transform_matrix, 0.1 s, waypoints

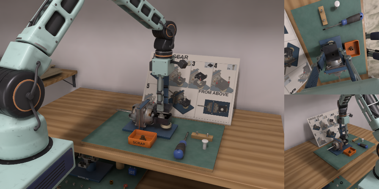R 536 -235 134, -1 -1 -100, -100 7 1, 51. Base. Camera -453 -464 533, 90 29 -34, 30 -95 0
matrix: -0.065 -0.998 -0.008 0.536 -0.998 0.065 -0.012 -0.235 0.012 0.007 -1.000 0.134; gripper: 0.051
base: 0.000 0.000 0.000

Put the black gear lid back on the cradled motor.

matrix: -0.067 -0.998 -0.001 0.535 -0.998 0.067 -0.012 -0.236 0.012 0.000 -1.000 0.129; gripper: 0.043
